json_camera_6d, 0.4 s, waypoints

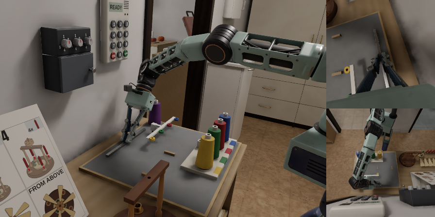R -135 107 1001, -31 93 -19, -90 -22 39, 9. Base. Camera 499, 8 -93 -35
{"arm": {"position": [-0.135, 0.107, 1.001], "rotation": [-0.319, -0.289, -0.903, -0.896, -0.217, 0.386], "gripper": 0.009}, "base": [0.000, 0.000, 0.000]}

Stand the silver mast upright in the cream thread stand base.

{"arm": {"position": [-0.057, 0.027, 0.959], "rotation": [-0.419, 0.124, -0.900, -0.895, -0.222, 0.386], "gripper": 0.000}, "base": [0.000, 0.000, 0.000]}
